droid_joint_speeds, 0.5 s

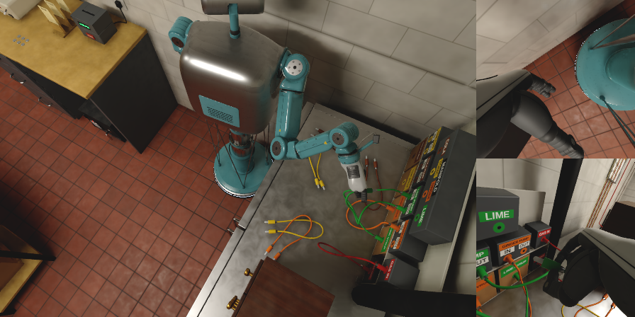R joints -51 9 133 121 24 -105 65, -305 -612 1342, 1 -51 -86, -95 -27 15, 2, tips 18 35 106, 18 61 107, 7 45 63. L joints 6 6 -33 24 17 -39 25, 93 230 657, -75 -4 -66, -65 -16 75, 96, tips 15 12 123, 21 -106 124, 4 -106 125. Torso joints 525. Base. Camera -701 -373 2282, 33 20 -92, 41 -91 -5

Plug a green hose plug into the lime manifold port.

[0.03, 0.35, -0.47, -0.36, -0.88, 0.06, 0.58, 1.00, -0.001, 0.007, -0.003, 0.001, -0.006, -0.003, 0.000, 0.000, 0.000, 0.00, 0.00, 0.00, 0.00, 0.00, 0.00, 0.00, 0.00, 0.000, 0.000, 0.000, 0.000, 0.000, 0.000, 0.000, 0.000, 0.000, 0.000, 0.000, 0.000, 0.000]
